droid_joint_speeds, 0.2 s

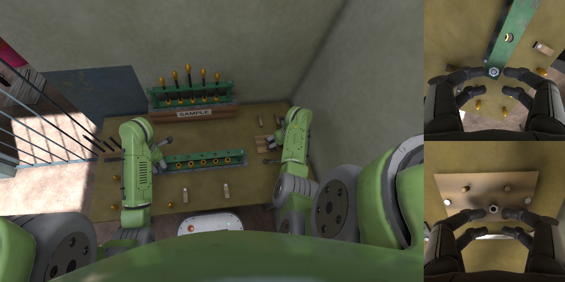R joints 25 -10 43 50 150 99 -146, 434 -364 25, 0 0 -100, 0 -100 0, 24, tips 18 -20 131, 18 20 131, -18 20 130, -18 -20 131. L joints -3 -13 14 108 125 141 151, 384 180 124, 0 0 -100, -92 -38 0, 26, tips 18 21 131, 18 -21 130, -18 -21 130, -18 21 130. Torso joints 833. Base. Camera 94 -8 878, 43 -5 -90, -11 -99 0

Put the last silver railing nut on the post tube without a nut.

[-0.02, 0.00, -0.01, 0.00, 0.00, -0.01, 0.03, 0.81, 0.000, 0.000, 0.000, 0.000, 0.000, 0.000, 0.000, 0.000, 0.000, 0.000, 0.000, 0.000, 0.00, 0.00, 0.00, 0.00, 0.00, 0.00, 0.00, 0.79, 0.000, 0.000, 0.000, 0.000, 0.000, 0.000, 0.000, 0.000, 0.000, 0.000, 0.000, 0.000, 0.000, 0.000, 0.000, 0.00]
